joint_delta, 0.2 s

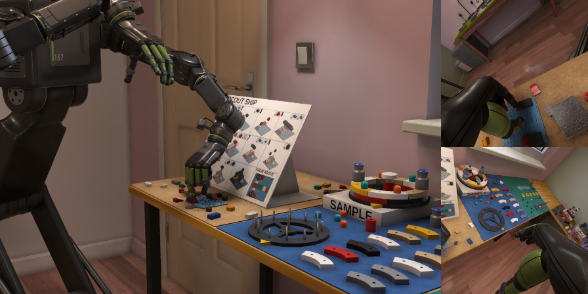R joints 75 43 -57 117 -125 99 -120, 492 -166 347, 0 0 -100, 100 0 0, 96, tips 15 -12 123, 21 106 124, 4 106 125, -13 107 122, -28 104 102. L joints 68 13 -99 47 125 -59 -92, 508 33 32, 0 0 -100, 32 95 0, 9, tips 15 -30 124, 15 -64 125, 6 -43 74, -10 -40 66, -22 -39 59. Torso joints 469. Base. Camera 1265 -1253 416, -47 87 -17, 88 47 -1

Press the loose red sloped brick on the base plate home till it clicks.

L492499502494498502493500t499500500i500500500m500500500r500500500l500500500 B500500500
